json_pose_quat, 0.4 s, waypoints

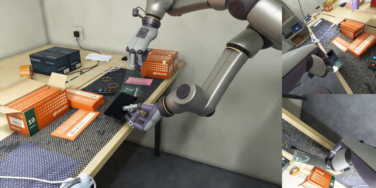R 645 245 54, 100 5 2, 2 0 -100, 0, tips 14 45 136, 23 55 137, 6 60 138, -11 28 71. L 666 140 176, 10 -17 -98, -5 -99 16, 0, tips 16 -46 136, 23 -57 137, 5 -56 136, -11 -28 71. Camera 255 823 469, 45 -77 -45, -87 -50 0
{"right": {"position": [0.645, 0.245, 0.054], "rotation": [0.518, -0.507, 0.482, -0.493], "gripper": 0.000, "thumb": [0.014, 0.045, 0.136], "index": [0.023, 0.055, 0.137], "middle": [0.006, 0.060, 0.138], "ring": [-0.011, 0.028, 0.071]}, "left": {"position": [0.666, 0.140, 0.176], "rotation": [0.082, 0.995, -0.021, 0.054], "gripper": 0.000, "thumb": [0.016, -0.046, 0.136], "index": [0.023, -0.057, 0.137], "middle": [0.005, -0.056, 0.136], "ring": [-0.011, -0.028, 0.071]}}

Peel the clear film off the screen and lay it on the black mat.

{"right": {"position": [0.644, 0.250, 0.051], "rotation": [0.519, -0.506, 0.484, -0.491], "thumb": [0.023, 0.082, 0.116], "index": [0.021, 0.036, 0.127], "middle": [0.005, 0.041, 0.127]}, "left": {"position": [0.665, 0.134, 0.187], "rotation": [0.083, 0.995, -0.022, 0.055], "thumb": [0.018, -0.078, 0.119], "index": [0.021, -0.034, 0.125], "middle": [0.005, -0.043, 0.128]}}
